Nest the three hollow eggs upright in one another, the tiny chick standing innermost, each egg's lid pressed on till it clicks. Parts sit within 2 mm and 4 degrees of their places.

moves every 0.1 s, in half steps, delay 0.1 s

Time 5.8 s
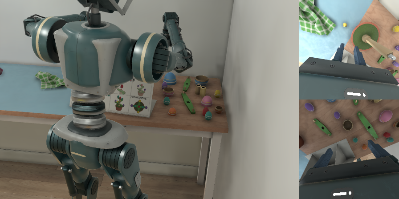C528 R526668686500600500593500462110e538643617 L416682723497599510597500525030e366624663

L452570556506472501500
L461574547506472501500
L473572533504474503500
L485568520504478503500
L495552509504486501500
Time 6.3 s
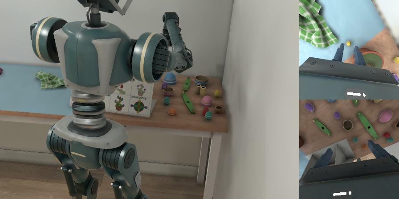C528 R526668686500600500593500462110e538643617 L403702737492599513587500550030e373632665

L499532504502490500500
L502514500
hold
hold
L500500500
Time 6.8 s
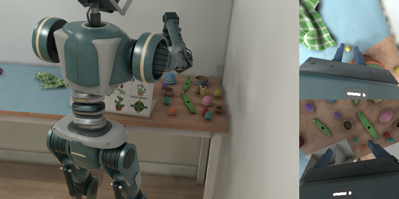C528 R526668686500600500593500462110e538643617 L402710738491599513582500557030e376635666

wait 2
L505504495
L510508489
L512516486
L515524482
L512532486
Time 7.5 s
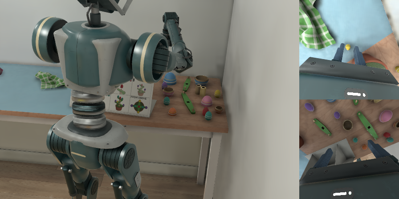C528 R526668686500600500593500462110e538642617 L404711736491599514582500557030e376636665

L505534493
L502530498
L502520498
L502510500
hold
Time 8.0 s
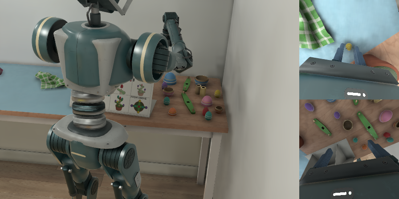C528 R526668686500600500593500462110e538643617 L406719734491599513582500557030e378639665

L500500500
hold
hold
L500500500500500500481
hold
hold
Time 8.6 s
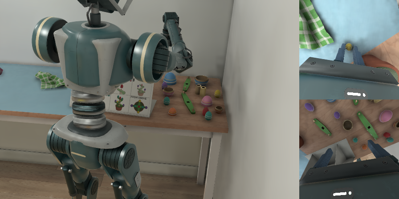C528 R526668686500600500593500462110e538643617 L406720734491599514582500557015e378639665

hold
hold
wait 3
R499490494e515492496 L500488500
R494480485e532482490 L500472500
R490464470e549470485 L498446500
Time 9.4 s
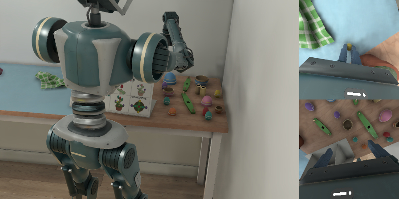C528 R526667686500600501593500462110e539642617 L406718734491599513582500557013e377639665

R486450456e560460478 L500426498
R482442439e564452473 L499410490
R480444427e563452468 L503400478
R475456416e558462464 L505400464
R474470410e552472461 L507406452
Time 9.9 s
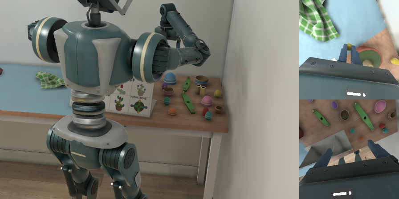C528 R522654670500600501593500462110e554631611 L406695731491599514582500557013e369630664

R473484407500500500500e551474457 L508408445500500500500
R471494403e549464454 L511408439e464462485
R469498401e547454452 L511410437
R469498401e541448453 L511410437
R472498411e532450460 L511410437
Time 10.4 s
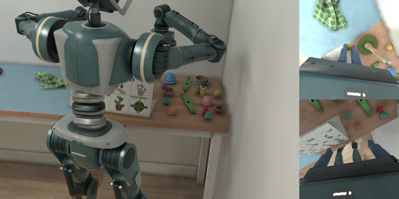C528 R515651644501600501593500462110e568622599 L409670715491599514582499557013e358620659

R476498424e523454467 L511412437e493486495
R483500445e514466476 L511420433e487482492
R491498466e508480487 L512428427e491474491
R494498485e503490494 L514444417e487478490
R497500495 L517462409
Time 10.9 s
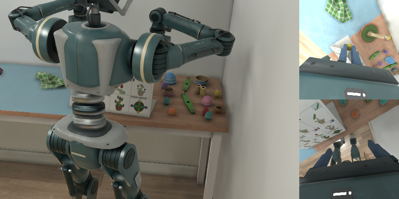C528 R510651629501600501593500462110e574612591 L413648697491599515582499557013e354613656

L518482400
L519496396
L518502402
L516502417
L512502441
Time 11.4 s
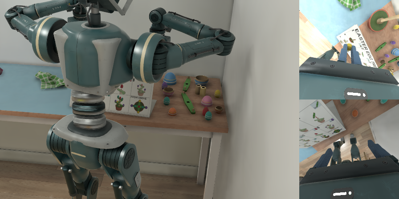C528 R510651628500600500593500462110e574611591 L417645671491598515582499557013e351611654

L509502463
L505502480
hold
hold
hold
B500500498
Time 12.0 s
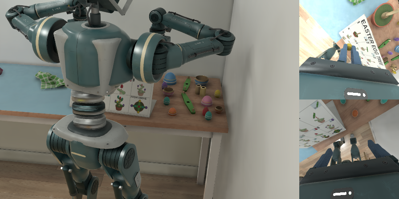C528 R510651629500600501593500462110e574611591 L419645664491599514582500557013e352611654

B500500492
B501501484
B501502476
B502502468
B502502459
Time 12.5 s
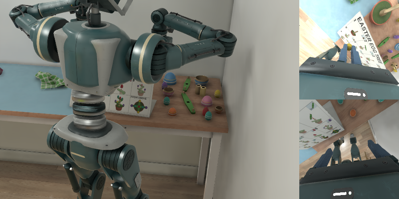C528 R513651626500600501591500458110e575611586 L423645665492599514585500553013e356611659

B503503452
B503503446
B503503440
B504504434
B504505429
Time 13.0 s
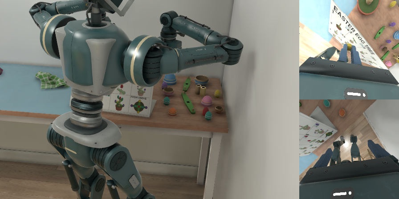C528 R523651615500600500581500442110e577611564 L442645670494599515593500536013e375611677

B504505425
B504504422
B505504420
B505504418
B504505417
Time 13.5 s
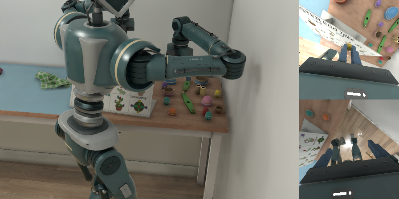C528 R534651595501600500561500421110e571611531 L472645671499599516600500508013e410611697

B504505418
L500500500502500500500 B505505419
L500500500 B505505421
B504504424
B504504428
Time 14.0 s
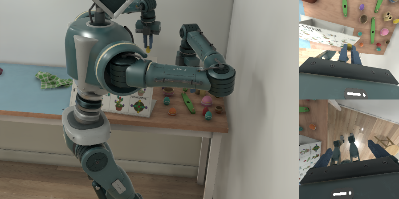C528 R540651572501600500534500406110e555611499 L504645663504599517597500477013e452611706

B504504433
B503504438
B503503444
B503503451
B502502458
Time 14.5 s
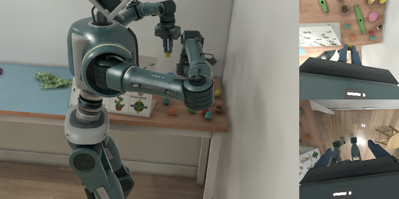C528 R538651552501600500510500401110e535611478 L526645649508599515589500454013e487611703

B502502465
B501502473
B501501481
B501500490
hold
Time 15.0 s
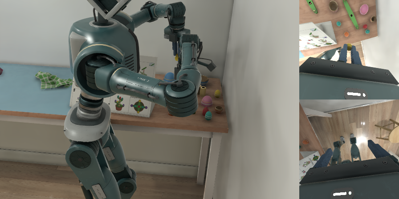C528 R536651542501600500498500400110e524611469 L535645640510599514583500444013e503611699

hold
hold
hold
hold
L508508501500502500500
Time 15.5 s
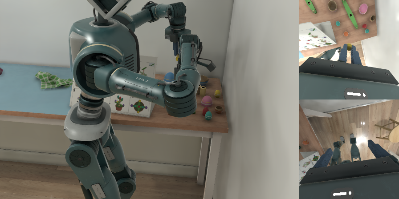C528 R536651542501600500497500400110e523611469 L536645640510599514582500443013e504611699

L518516504500506500500
L533530507500512500500
L547544509500516500500
L559556510500520500500
L569562512500522500500
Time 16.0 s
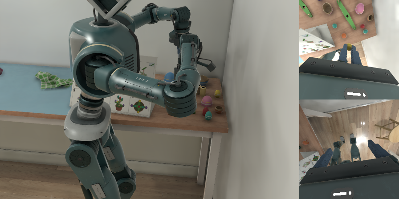C528 R536651542501600500497500400110e523611469 L544653641511599513576500435013e504615699

L573566512500524498500
L571566512500524498500
L571566512500524500500
L573566512500524500500
L573566512498524498500
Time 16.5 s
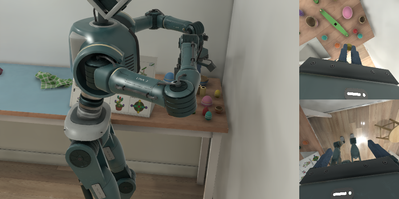C528 R536651542501600500497500400110e523611469 L561669645513599511562501422013e507620697

L573566514498524498500
L571564512500524498500
L571566510500524498500e530516474
L571566512500524498500
L567566511500522498500
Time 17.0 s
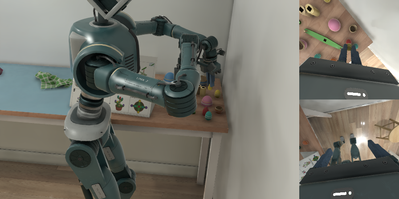C528 R536651542501600500497500400110e523611469 L581688649515599507543500410013e514626691

L553564507500520500500
L540556506498518500500
L524540501498514498500
L510526499500508498500
L504512501
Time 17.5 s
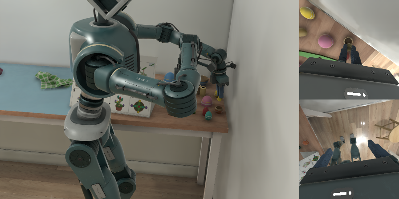C528 R536651542501600500497500400110e523611469 L593703652516599504526500403013e520632684

L502504500
hold
hold
hold
L500506500
L500514500
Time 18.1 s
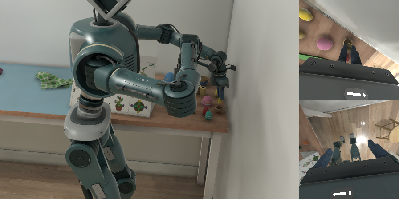C528 R536651542501600500497500400110e523611469 L594705652517599504525500403013e521633683

L500528502
L500538502
L500542502
L500540502
L500532500
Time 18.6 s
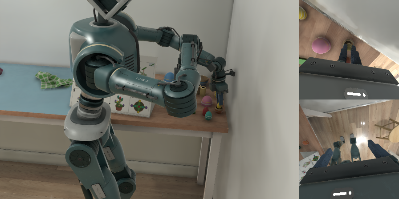C528 R536651542501600500497500400110e523611469 L594714652516599504525500403013e521636682

L500520500
L500510498
hold
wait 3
L500500502
L500502502
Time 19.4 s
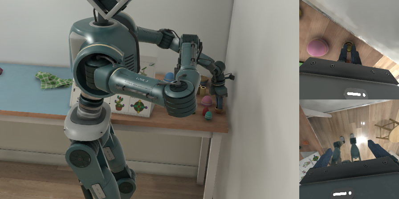C528 R536651542501600500497500400110e523611469 L594718652516599504525500403013e521638680

hold
hold
L500500500
hold
hold
L500500500500500500514
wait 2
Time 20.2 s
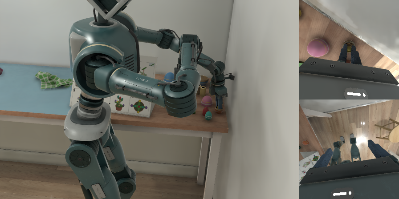C528 R536651542501600500497500400110e523611469 L594718652516599504525500403015e521638680

hold
hold
hold
L500500500500500500492
hold
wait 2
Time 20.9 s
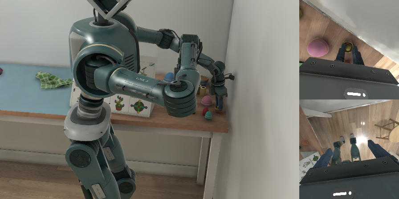C528 R536651542501600500497500400110e523611469 L594718652516599504525500403019e521638680

L500500500500500500497
hold
L500500500500500500496
hold
L500500500500500500497
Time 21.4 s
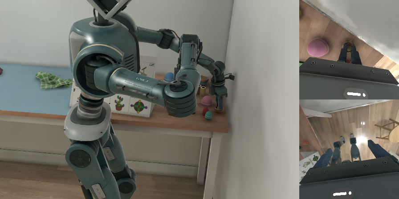C528 R536651542501600500497500400110e523611469 L594718652516599504525500403013e521638680

hold
hold
L500500500500500500496
L500500500500500500509
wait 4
L500498500
L500496500
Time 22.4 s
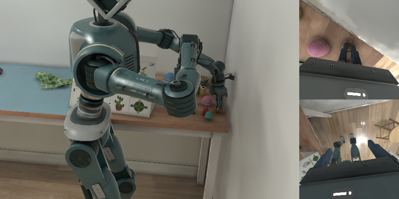C528 R536651542501600500497500400110e523611469 L594718652516599504525500403013e521638680

hold
hold
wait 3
L499502504
L499502506
hold
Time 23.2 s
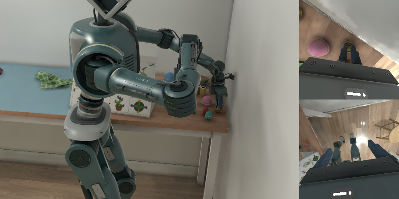C528 R536651542501600500497500400110e523611469 L594718653516599505525500403013e521638681

hold
L500500500
hold
hold
L500500500500500500514
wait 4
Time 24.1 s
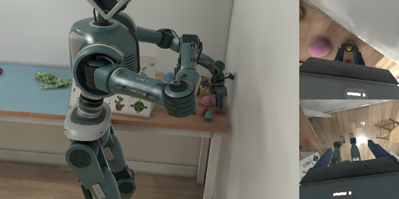C528 R536651542501600500497500400110e523611469 L593718653516599504525500403027e521638681

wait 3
L500492500
L496480501
L486466502
L475458503
L465454505
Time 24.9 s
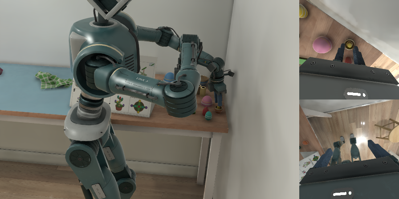C528 R536651542501600500497500400110e523611469 L591712653517599504525500403027e520636683

L461458505
L467472503
L477484503
L490492503
hold
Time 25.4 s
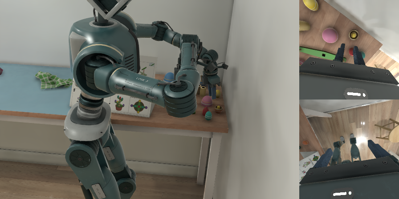C528 R536651542501600500497500400110e523611469 L583704654517599504525500403027e513632690

hold
hold
hold
Le504484501
Le510466499
L500500500e512462498
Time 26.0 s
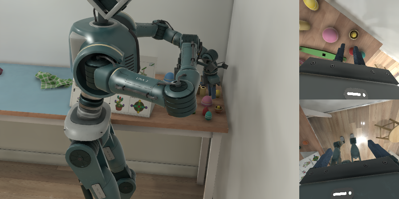C528 R536651542501600500497500400110e523611469 L583704654516599504525500403027e514630691

Le513464496
Le511462495
Le515460492
Le516460490
Le514462490
